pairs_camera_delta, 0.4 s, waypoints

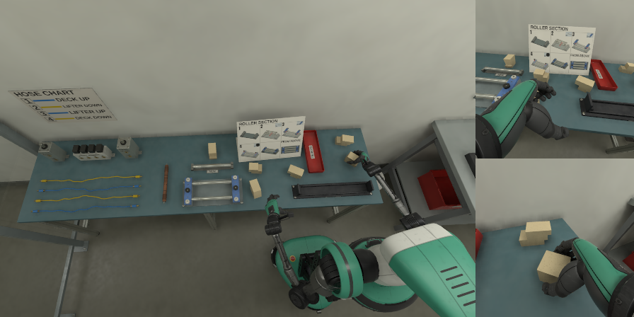R 752 -4 1620, -45 5 89, 59 -73 34, 64, tips 15 8 124, 21 87 125, 4 87 125, -13 88 122, -28 90 109. L 238 250 1336, 55 9 83, 44 82 -37, 76, tips 15 -1 125, 21 -92 126, 4 -93 125, -12 -93 122, -28 -94 107. Base. Camera 1511, 1 -41 -91

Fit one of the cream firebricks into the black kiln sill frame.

R: position x=+0 y=+0 z=+0 rotation rx=+0.0 ry=+0.1 rz=+0.1 grip=-22 thumb thumb_x=+0 thumb_y=+12 thumb_z=+0 index index_x=+0 index_y=-11 index_z=+0 middle middle_x=+0 middle_y=-12 middle_z=+0 ring ring_x=+0 ring_y=-12 ring_z=+0 little little_x=+0 little_y=-13 little_z=+0 | L: position x=+0 y=+0 z=+0 grip=+1 thumb thumb_x=+0 thumb_y=+0 thumb_z=+0 index index_x=+0 index_y=+0 index_z=+0 middle middle_x=+0 middle_y=+0 middle_z=+0 ring ring_x=+0 ring_y=+0 ring_z=+0 little little_x=+0 little_y=+0 little_z=+0
